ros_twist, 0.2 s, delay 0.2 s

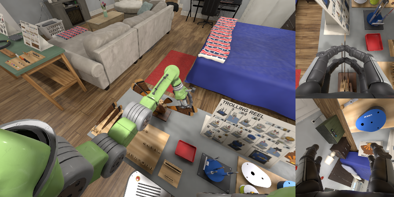R 180 -760 276, 11 -63 -77, 63 64 -44, 126, tips 18 -74 147, 18 74 147, -18 74 147, -18 -74 147. L 559 -154 204, -18 -56 -81, -95 33 -1, 0, tips 18 5 145, 18 -6 146, -18 -5 145, -18 5 145. Base. Head 12 52. Camera 107 13 804, 60 13 -79, 21 -98 0

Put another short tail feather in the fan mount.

right_twist: {linear: {x: 0.000, y: 0.000, z: 0.000}, angular: {x: 0.00, y: 0.00, z: 0.00}}
right_gripper: {position: 0.126}
right_thumb: {thumb_x: 0.000, thumb_y: 0.000, thumb_z: 0.000}
right_index: {index_x: 0.000, index_y: 0.000, index_z: 0.000}
right_middle: {middle_x: 0.000, middle_y: 0.000, middle_z: 0.000}
right_ring: {ring_x: 0.000, ring_y: 0.000, ring_z: 0.000}
left_twist: {linear: {x: 0.008, y: 0.017, z: -0.013}, angular: {x: 0.00, y: 0.00, z: 0.00}}
left_gripper: {position: 0.000}
left_thumb: {thumb_x: 0.000, thumb_y: 0.000, thumb_z: 0.000}
left_index: {index_x: 0.000, index_y: 0.000, index_z: 0.000}
left_middle: {middle_x: 0.000, middle_y: 0.000, middle_z: 0.000}
left_ring: {ring_x: 0.000, ring_y: 0.000, ring_z: 0.000}
cmd_vel: {linear: {x: 0.000, y: 0.000}, angular: {z: 0.00}}
head: {pan: 0.00, tilt: 0.00}
